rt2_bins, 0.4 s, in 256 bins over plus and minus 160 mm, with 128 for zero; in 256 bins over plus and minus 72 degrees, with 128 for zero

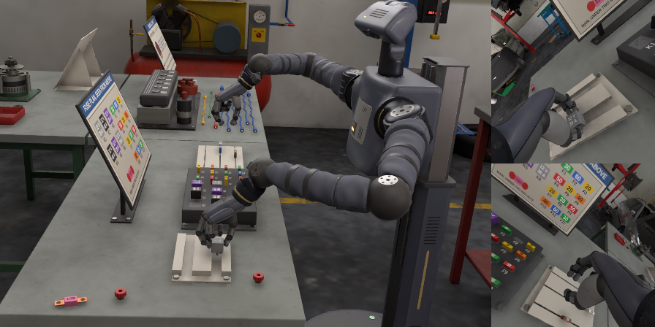R 480 -319 983, 0 0 -100, 100 -7 0, 23, tips 14 28 124, 24 66 125, 6 65 125, -10 40 66, -22 39 60. L 552 288 849, -1 0 -100, -100 8 1, 26, tips 15 -27 124, 24 -67 125, 6 -67 125, -10 -40 64, -21 -39 58. Base. Camera 672 1611 1554, -13 -93 -35, -99 12 5

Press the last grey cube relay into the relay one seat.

0 128 128 128 128 128 128 195 128 128 128 128 128 128 128 128 128 128 128 128 128 128 128 135 97 166 128 128 128 229 129 126 127 128 130 127 128 130 128 128 128 125 128 128 126 128 128 128
